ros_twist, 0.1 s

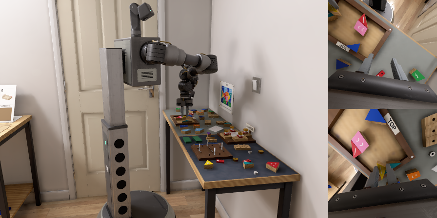R 394 1 65, 0 0 -100, 72 -70 0, 21. L 497 183 96, -34 -2 -94, -6 100 0, 50. Base. Camera -476 -1504 527, 41 88 -23, 90 -43 -1

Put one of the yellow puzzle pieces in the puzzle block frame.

right_twist: {linear: {x: -0.001, y: -0.002, z: -0.056}, angular: {x: 0.00, y: 0.00, z: 0.00}}
right_gripper: {position: 0.016}
left_twist: {linear: {x: 0.000, y: 0.000, z: 0.000}, angular: {x: 0.00, y: 0.00, z: 0.00}}
left_gripper: {position: 0.050}
cmd_vel: {linear: {x: 0.000, y: 0.000}, angular: {z: 0.00}}
